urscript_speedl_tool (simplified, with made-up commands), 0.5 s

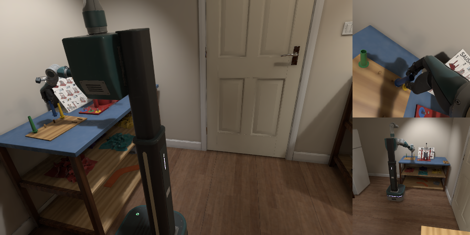R -845 435 1270, 1 100 0, -93 1 36, 13, tips 15 30 124, 25 58 126, 6 58 125, -10 42 57, -22 41 51. Base. Camera 1349, -3 43 90, 100 7 0

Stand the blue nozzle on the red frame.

speedl(in_tool([-0.190, -0.071, 0.003, 0.05, 0.00, 0.95]), a=5)
rq_move(255)
set_thumb([0.000, 0.004, -0.002])
set_index([-0.001, -0.002, -0.001])
set_middle([0.000, -0.002, 0.000])
set_ring([-0.002, 0.002, -0.002])
set_little([0.000, 0.000, 0.000])
set_base([0.000, 0.000, 0.000])
